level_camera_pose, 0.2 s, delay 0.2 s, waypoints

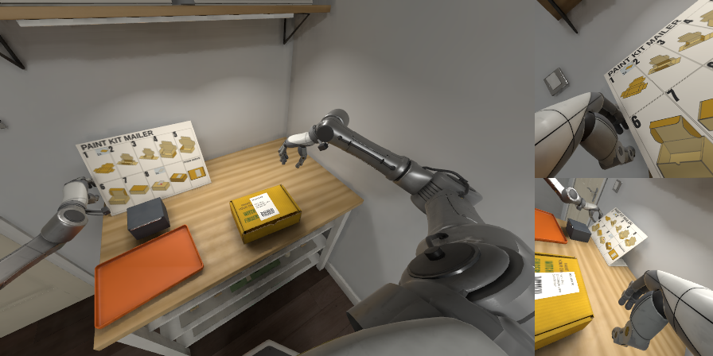R 96 479 612, -8 100 4, -90 -9 43, 40, tips 14 23 134, 25 78 135, 7 79 136, -11 79 132. L -688 555 524, -35 71 62, 35 71 -62, 30, tips 15 -27 134, 24 -74 135, 6 -73 135, -11 -74 131. Base. Camera 1457, 0 68 74, 100 0 0
R524620403492600504410491543040t500500500i500500500m500500500r500500500 L328639381465571562535571438030t500500500i500500500m500500500r500500500 B500500500

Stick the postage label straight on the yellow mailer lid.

R524620403492600503410492542040t500499500i500501500m500501500r500501500 L335639384467572561534569436030m500501500 B500499500
